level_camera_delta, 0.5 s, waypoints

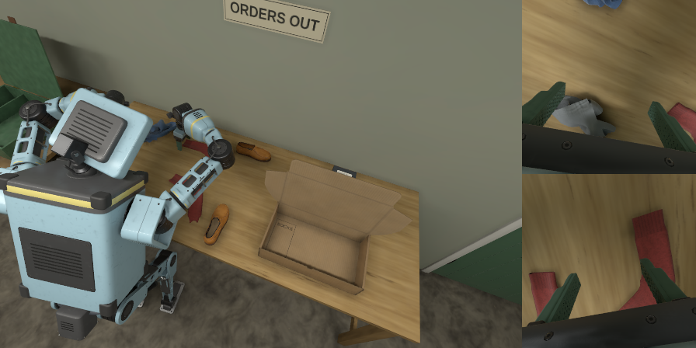R -338 957 917, -16 99 5, 33 1 95, 80. L -576 900 883, 0 100 0, 98 0 -18, 110. Base. Camera 1071, 5 79 61, 100 -6 0

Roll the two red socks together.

R486530583501500501500 L500500500
